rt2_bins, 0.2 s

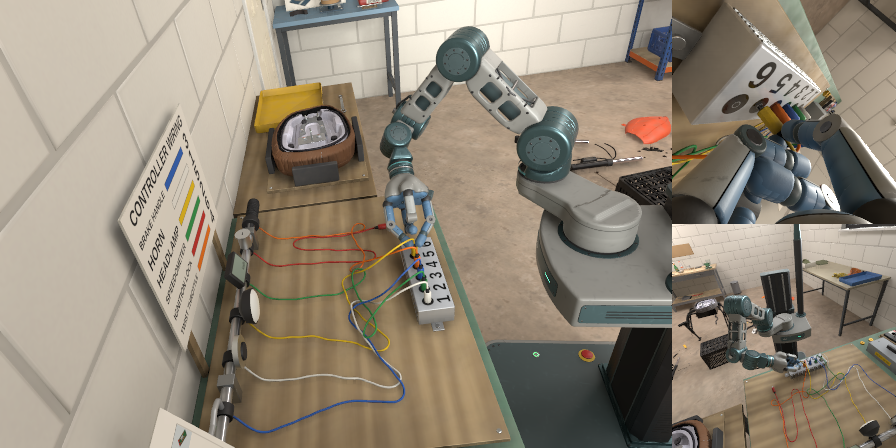R 453 21 87, -15 84 -52, -10 52 85, 0, tips 0 19 132, 10 0 158, 0 -19 97, -10 0 158. Base. Camera 439 866 790, 17 -78 -60, -98 -12 -12

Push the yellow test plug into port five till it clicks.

0 128 128 124 128 128 128 255 128 128 128 128 128 128 128 128 128 128 128 128 128 128 128
